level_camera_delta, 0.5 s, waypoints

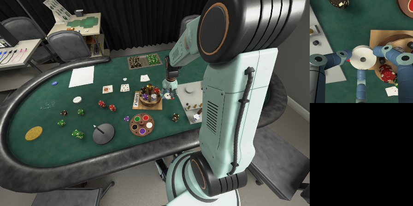R 92 559 449, 1 100 0, -86 1 50, 44, tips 0 -28 146, 30 14 146, -24 14 146. Base. Camera 1477, 0 83 56, 100 0 0

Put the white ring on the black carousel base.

R326469416500449501485t500508497i488493496m512493495 B500500500
